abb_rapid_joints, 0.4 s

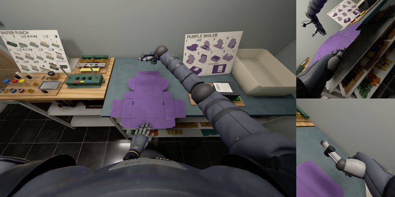R joints 61 4 -49 51 23 -54 29, 763 -35 984, 17 3 -99, 97 18 17, 0, tips 115 41 51, 21 48 116, 4 45 118, -11 47 120, -33 99 105. L joints -22 29 -62 126 -49 -57 59, 236 24 834, 25 -9 -96, -91 32 -27, 30, tips 56 -104 74, 27 -144 97, 5 -155 100, -17 -145 97, -40 -122 85. Torso joints 788. Base. Head 0 57. Camera 121 0 1486, 54 0 -84, 0 -100 0
T_ROB_R: MoveAbsJ [60.8,3.8,-49.4,50.6,22.9,-53.8,28.6], vmax, fine, tool0;
T_ROB_R: g_MoveTo 0.0;
T_ROB_R: Set_thumb [115.0,41.4,51.0];
T_ROB_R: Set_index [20.7,47.6,115.6];
T_ROB_R: Set_middle [4.3,44.9,118.4];
T_ROB_R: Set_ring [-11.1,46.8,119.9];
T_ROB_R: Set_little [-32.7,98.8,105.2];
T_ROB_L: MoveAbsJ [-21.7,29.3,-61.8,126.1,-49.2,-57.0,58.8], vmax, fine, tool0;
T_ROB_L: g_MoveTo 30.1;
T_ROB_L: Set_thumb [55.6,-103.9,74.5];
T_ROB_L: Set_index [27.1,-143.6,97.1];
T_ROB_L: Set_middle [4.6,-154.6,100.1];
T_ROB_L: Set_ring [-17.5,-144.8,97.2];
T_ROB_L: Set_little [-39.7,-122.4,85.2];
Set_torso [788.1];
Set_base [0.0,0.0,0.0];
Set_head [-0.1,57.1];

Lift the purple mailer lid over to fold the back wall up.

T_ROB_R: MoveAbsJ [62.0,1.7,-49.3,45.2,22.9,-50.6,27.5], vmax, fine, tool0;
T_ROB_R: Set_thumb [115.3,42.6,48.0];
T_ROB_R: Set_index [19.6,35.7,107.4];
T_ROB_R: Set_middle [5.0,38.9,109.9];
T_ROB_R: Set_ring [-10.3,41.8,114.9];
T_ROB_R: Set_little [-32.8,99.0,105.4];
T_ROB_L: MoveAbsJ [-21.6,29.4,-61.6,125.5,-49.0,-56.6,59.2], vmax, fine, tool0;
T_ROB_L: g_MoveTo 29.3;
T_ROB_L: Set_thumb [55.7,-104.2,74.6];
T_ROB_L: Set_middle [4.6,-152.7,103.0];
T_ROB_L: Set_ring [-17.6,-143.9,98.2];
T_ROB_L: Set_little [-39.7,-122.4,85.8];
Set_base [-0.2,0.0,0.0];
